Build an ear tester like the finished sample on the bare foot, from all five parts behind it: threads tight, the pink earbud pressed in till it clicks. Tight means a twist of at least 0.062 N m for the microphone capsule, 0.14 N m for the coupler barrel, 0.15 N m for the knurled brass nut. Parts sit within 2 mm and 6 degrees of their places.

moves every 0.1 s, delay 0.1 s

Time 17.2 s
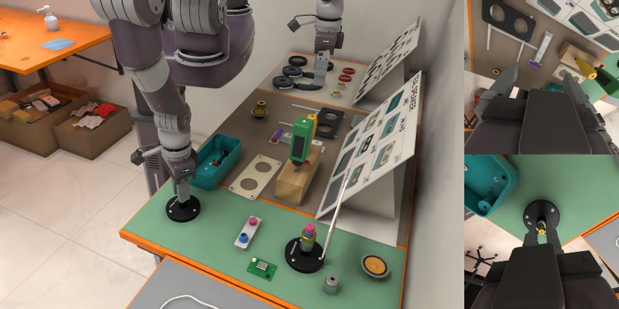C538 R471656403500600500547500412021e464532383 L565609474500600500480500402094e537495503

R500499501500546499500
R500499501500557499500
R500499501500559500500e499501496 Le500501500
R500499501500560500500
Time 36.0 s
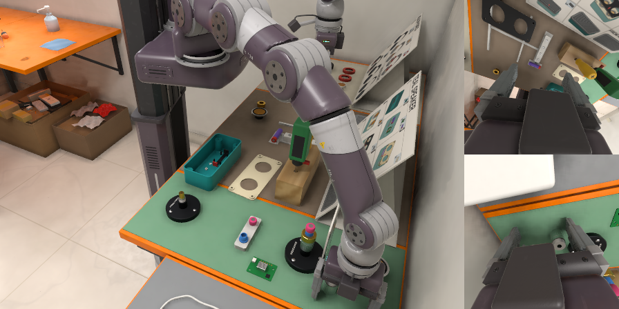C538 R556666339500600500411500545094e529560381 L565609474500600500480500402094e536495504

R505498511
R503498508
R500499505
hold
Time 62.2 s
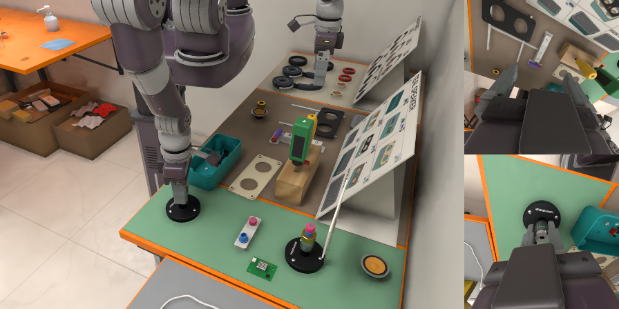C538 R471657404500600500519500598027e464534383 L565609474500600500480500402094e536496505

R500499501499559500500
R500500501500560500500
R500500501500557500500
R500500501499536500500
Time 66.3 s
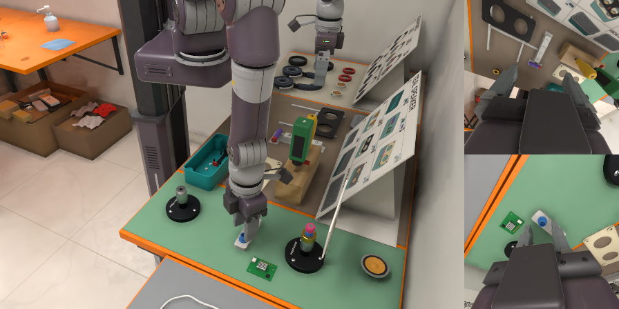C538 R509658376500600500453500589032e508531380 L565609474500600500480500402094e535496505

R499511501
R499509501
R499506501500500500500
hold
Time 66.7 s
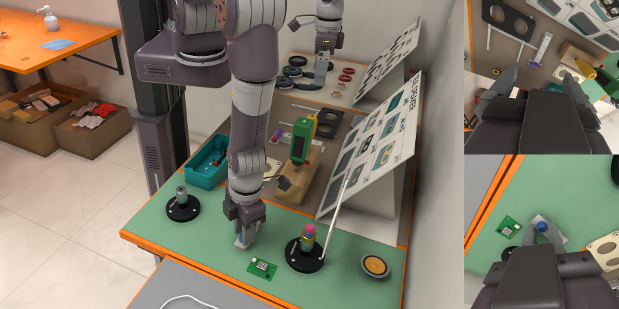C538 R508664377500600500453500589027e508537379 L565609474500600500480500402094e535496505

hold
hold
hold
R500499501500500500473
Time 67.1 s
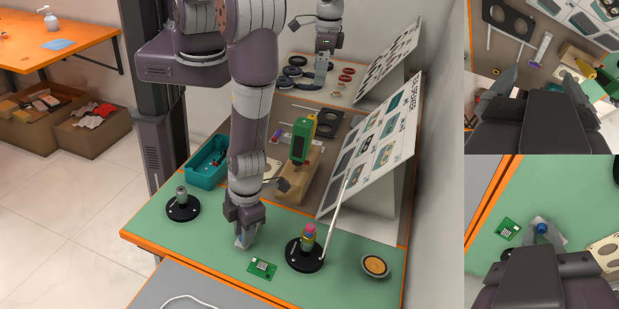C538 R508664377500600500453500589027e508537379 L565609474500600500480500402094e535496505

hold
hold
R499499501
R499498501
R499491501500497500500
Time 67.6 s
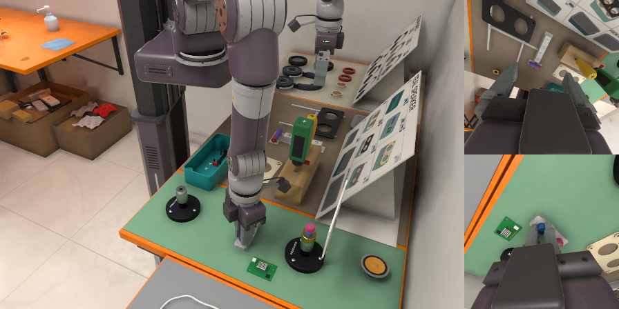C538 R508664377500600500453500589015e508537379 L565609474500600500480500402094e535496505

R498482502500494500500
R493470505500490500500
R485462511500487500500
R471467521500484500500
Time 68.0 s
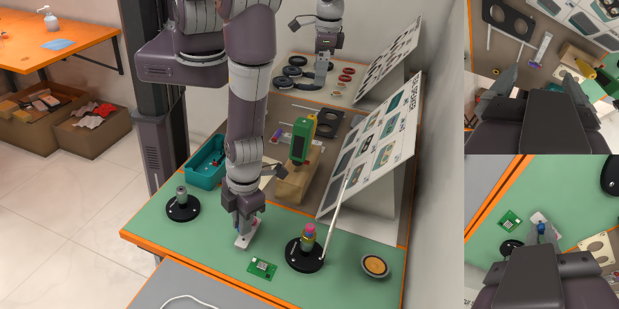C538 R505652379500600499441501581015e505525382 L565609474500600500480500402094e535496505

R458478530500482501500
R451485534501481501500
R449489535501481501500
R452491534500481502500
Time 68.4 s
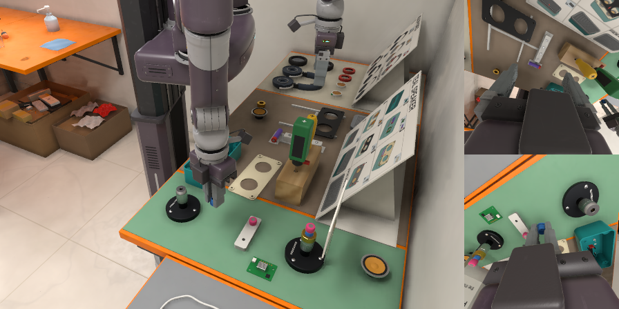C538 R489645390501600500424501565015e492519383 L565609474500600500480500402094e535496505

R456492532500481502500
R466496525500482502500
R476500518501484502500
R486505511501487502500
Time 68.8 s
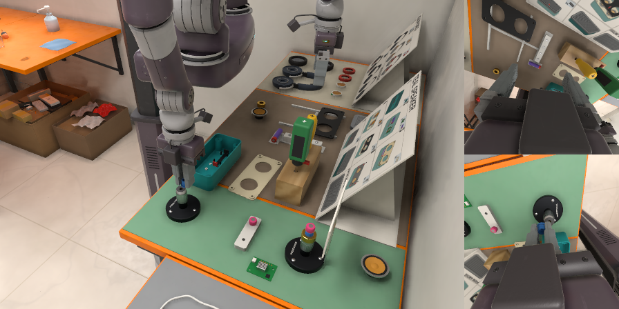C538 R473643402501600499409501542015e470518387 L565609474500600500480500402094e535496505

R494508505500491501500
R499505502500495500500
R500501501
hold
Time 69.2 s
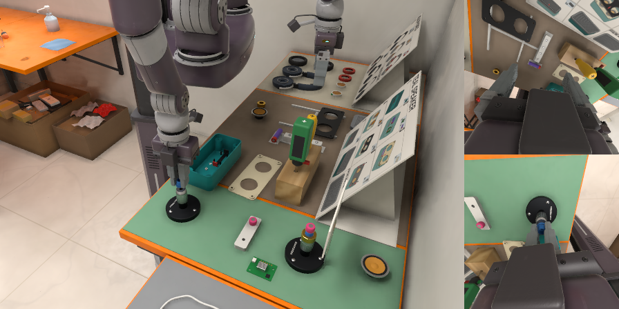C538 R471645404500600500405500531015e465521387 L565609474500600500480500402094e535496505

hold
R500500501
R500502500
R500503500
R500503501
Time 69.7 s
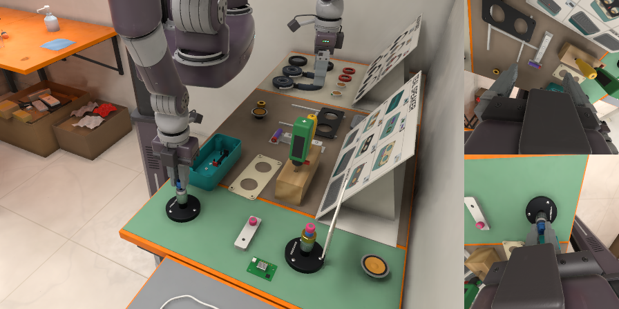C538 R470646404500600500405500531015e465521387 L565609474500600500480500402094e535496505

R500503501
R500503501
R500503501
R500504501
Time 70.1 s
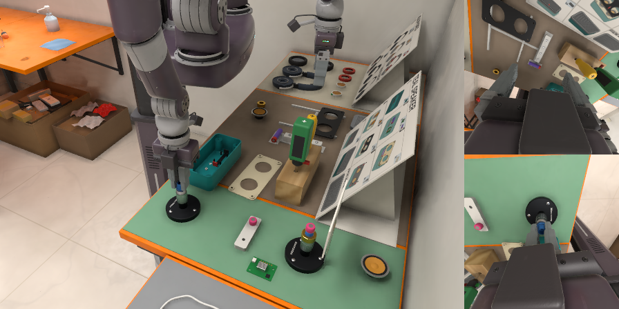C538 R470648404500600500405500531015e465523386 L565609474500600500480500402094e535496505

R500503501
hold
R500499501
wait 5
R500499501500500500527
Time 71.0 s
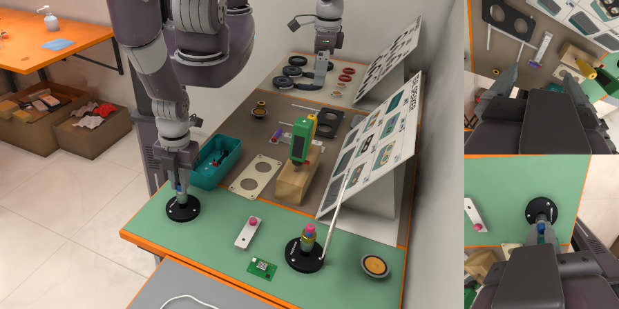C538 R471649404500600500405500531015e465525386 L565609474500600500480500402094e535496505

hold
hold
hold
R500497501500497501500
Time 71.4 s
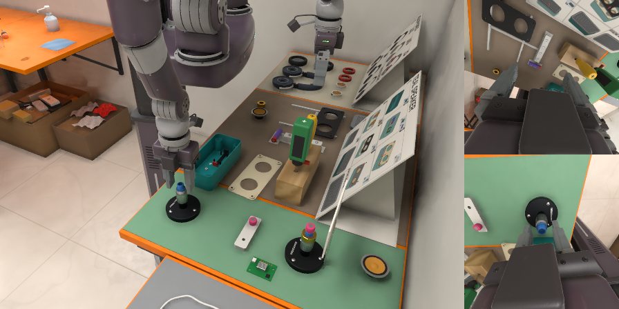C538 R471649404500600500405500531042e465525386 L565609474500600500480500402094e535496505

R500490501500491501500
R507484498500483500500
R521480493500475500500
R535480489500468500500
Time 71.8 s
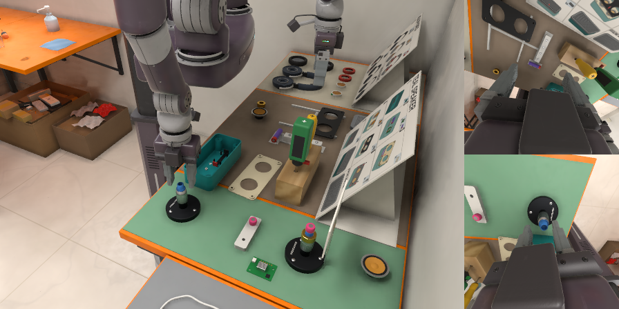C538 R473644403500600500401500513042e467520387 L565609474500600500480500402094e535496505

R546482487500463500500
R550485491500461499500
R547489502500460499500
R537493512500461499500
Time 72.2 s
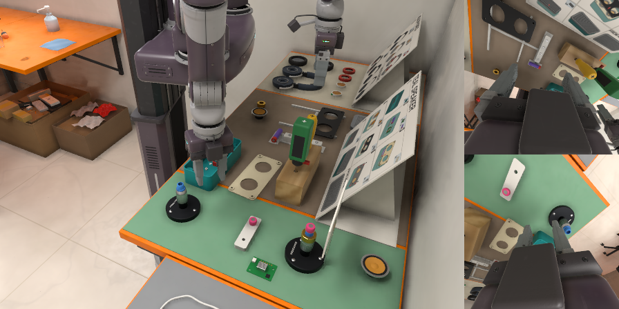C538 R494637399499600500412499453042e497510391 L565609474500600500480500402094e535496505

R526496516500463499500
R516499516501468499500
R509500513501474499500
R505500509500483499500
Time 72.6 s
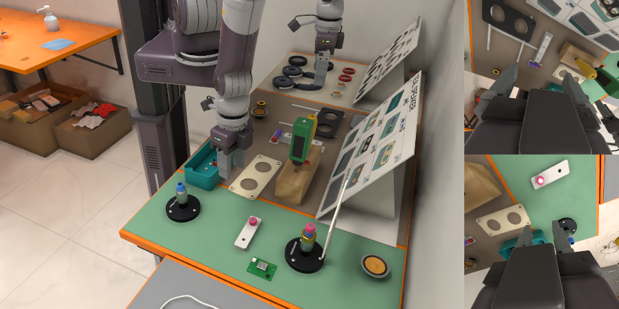C538 R502636404499600500441499419042e506510394 L565609474500600500480500402094e535496505

R502499504500492500500
R500499501500498500500
R500499501
hold
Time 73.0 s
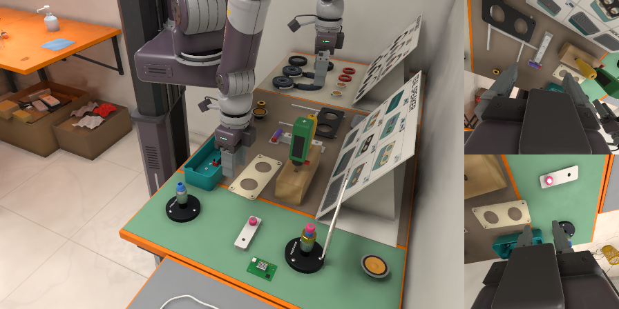C538 R503636405499600500450500413042e508510396 L565609474500600500480500402094e535496505

hold
B497500500
B487500500
B472501500
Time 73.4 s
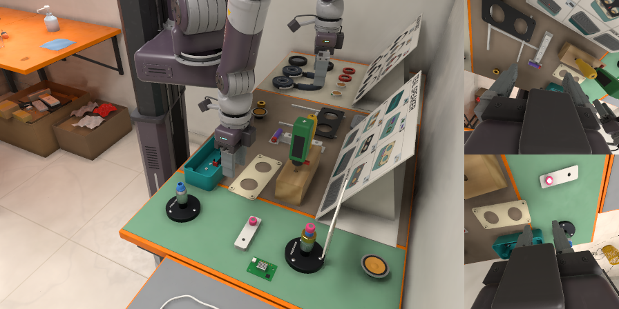C538 R503636405499600500450500413042e508510396 L565609474500600500480500402094e535496505

B459502500
B449502500
B443502500
B441502500
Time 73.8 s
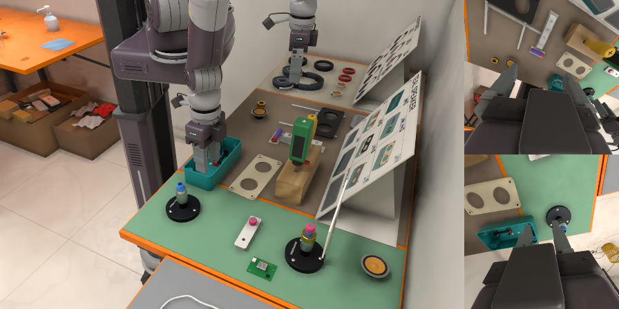C538 R484636410500600500450500413042e492510399 L546609478500600500480500402094e519496509

B446502500
B456502500
B468502500
B483501500
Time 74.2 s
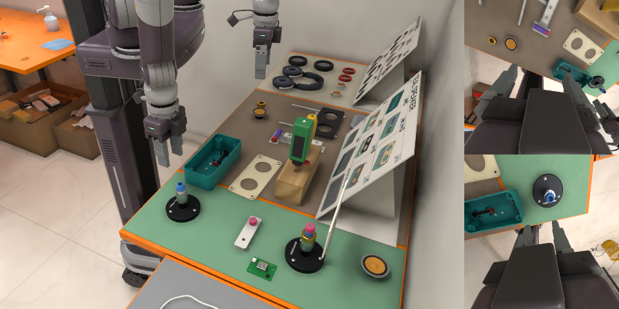C538 R461636416500600500450500413042e467510406 L523609484501600500480500402094e494496515

hold
hold
hold
hold
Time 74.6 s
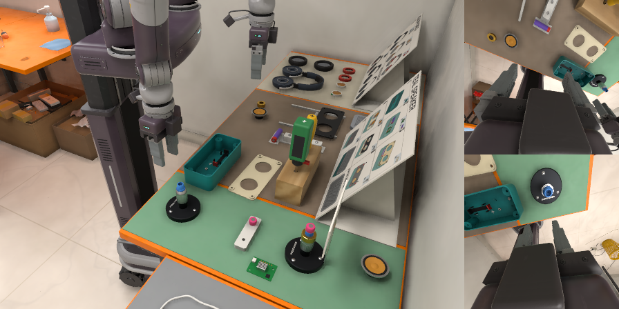C538 R461636416499600500450500413042e466510406 L523609484500600500480500402094e493496515

hold
hold
hold
hold
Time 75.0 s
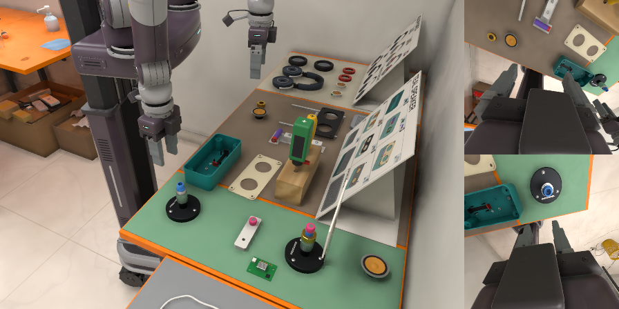C538 R461636416500600500450500413042e466510406 L522609484500600500480500402094e493496515

R509500503500498500500 L498500513
R518500507500495500500 L494499528
R532501512500489500500 L492499544
R545502517500482500500 L489499556
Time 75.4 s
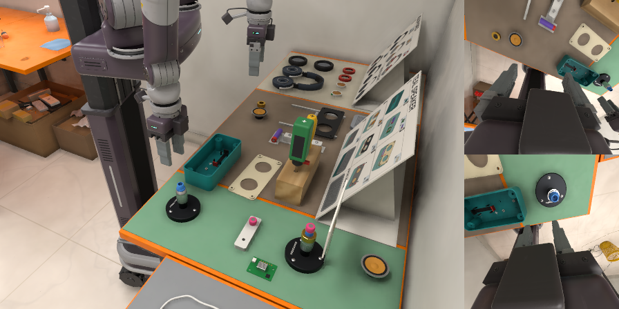C538 R469636418499600500458500409042e475510411 L521609494500600500480500402094e492493521

R552504525500477499500 L488500563
R550505533501474499500 L488500563
R543505542501472499500 L487499564
R535505550501470499500 L486499565
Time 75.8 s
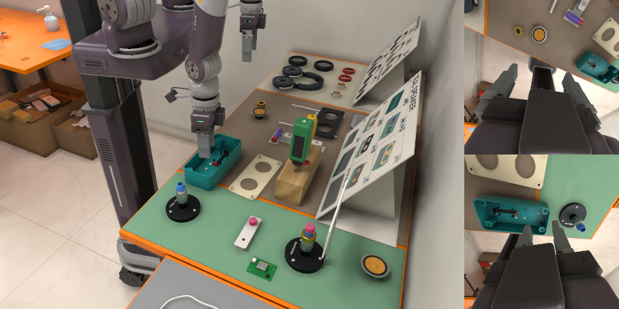C538 R488638428499600499488499401042e490511424 L517609518500600499480499402094e490489532

R527505556501468499500 L486499565
R522505558501466499500 L486500564
R521505559501464499500 L487500564
R521505559501463499500 L487499564
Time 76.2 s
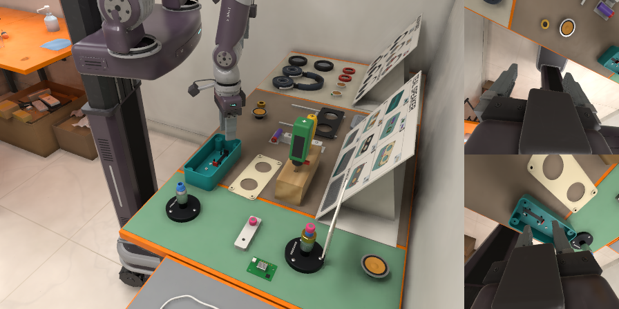C538 R500641452499600499536499407042e502514449 L512609546500600498480498402094e486487546

R521505558501462499500 L487499563
R521505559502461500500 L487499564
R522505559502461500500 L488500564
R522505558501462500500 L488500560
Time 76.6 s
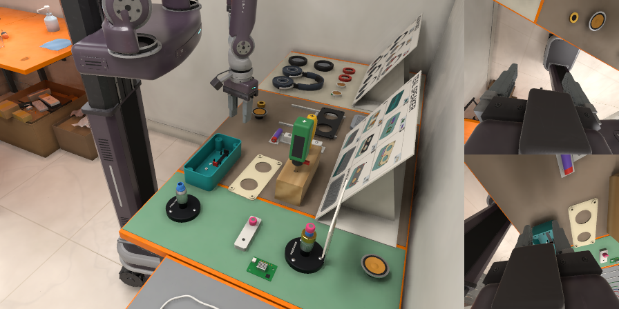C538 R511644480499600500585500447042e503517478 L506609577501600498480498402094e483487563

R520506557500462499500 L489499549
R520506559501462499500 L492499538
R520506559501463500500 L494499527
R520506558501464500500 L496498518
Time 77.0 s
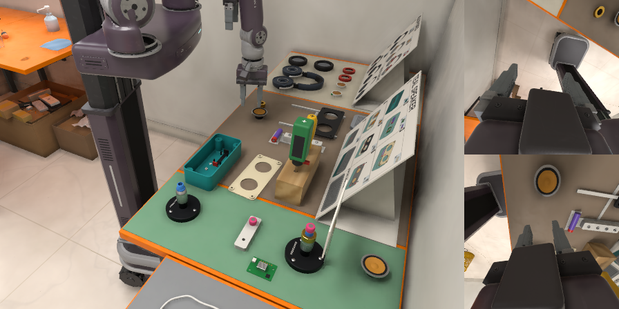C538 R521647505500600499600500499042e501524494 L503609594500600499480499402094e482488572

R521505558501466500500 L498498509
R521506557501468500500
R519511553502469500500
R516517546502471500500
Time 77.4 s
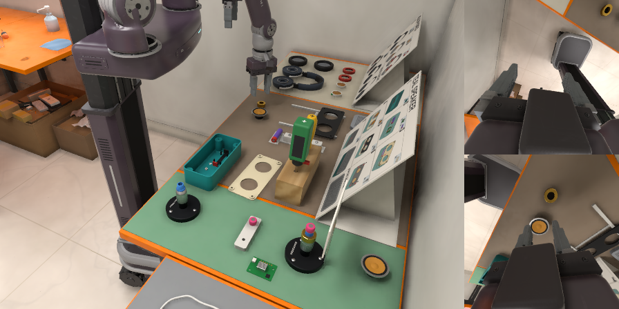C538 R529649527499600499591501541042e500531503 L503609596500600500480500402094e482488573

R511522529501474499500
R504524512501477499500
R501519502501483499500
R500513499501488499500
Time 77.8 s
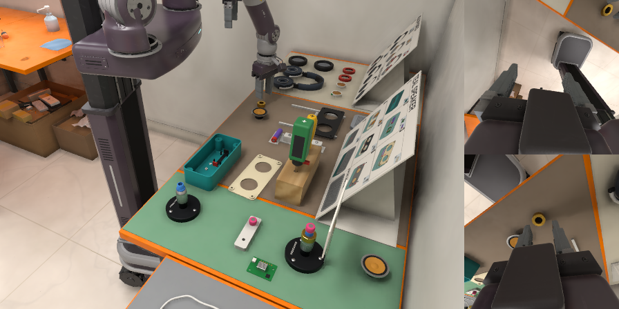C538 R533659538499600499568501573042e500548509 L503609597500600500480500402094e482488573

R499507499
R499502500501498500500
hold
hold
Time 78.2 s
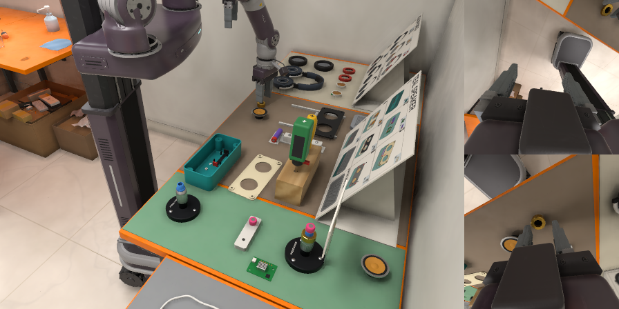C538 R533661538500600500564500577042e500550509 L503609596500600500480500402094e482488573

hold
hold
R499499498 L498499499
R498499497 L498498499
hold
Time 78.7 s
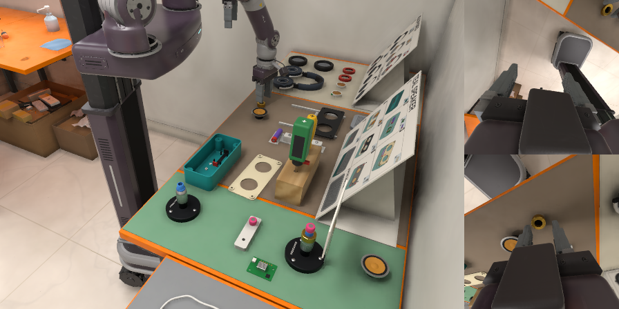C538 R533661537499600500564500577042e501549509 L502609596500600500480500402094e482488573

hold
hold
R497503499
R494508499
R495511499500500499500
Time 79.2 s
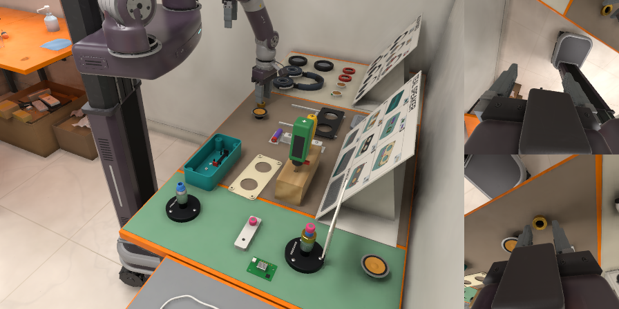C538 R532663537500600500564500577042e500550509 L502609596500600500480500402094e482488573

R497512499
R498510499
R499506499
R499503500
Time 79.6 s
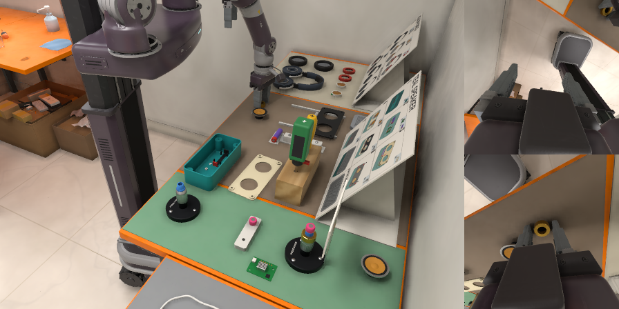C538 R531668537500600500564500577042e500554510 L502609596500600500480500402094e482488573

R499500500
hold
hold
R499499499500500500460
R499499499500500500460
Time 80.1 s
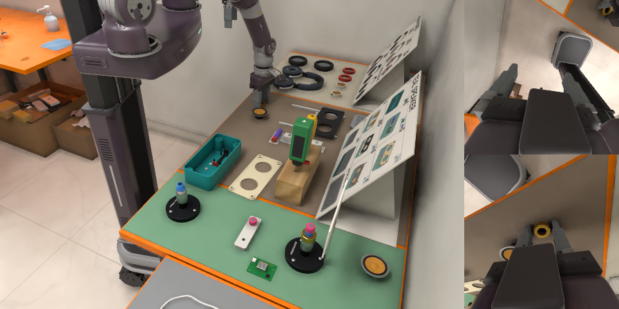C538 R531668537500600500564500577042e500554510 L502609596500600500480500402094e482488573

R500499499500500500460
R499499499500500500490
R499497500500500500490
R499490500500500500490
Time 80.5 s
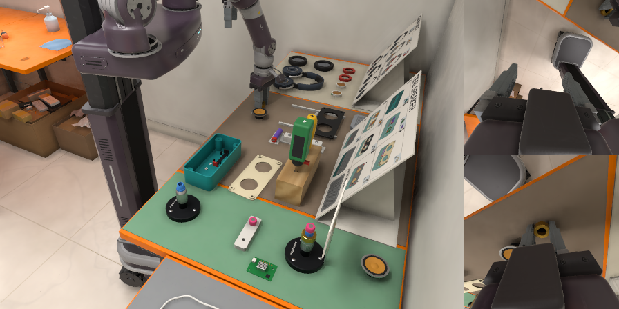C538 R531668537500600500564500577031e500554510 L502609596500600500480500402094e482488573

R499480499500501500500
R497466494500503500500
R493456486500504500500
R485462468500505501500 L498499498
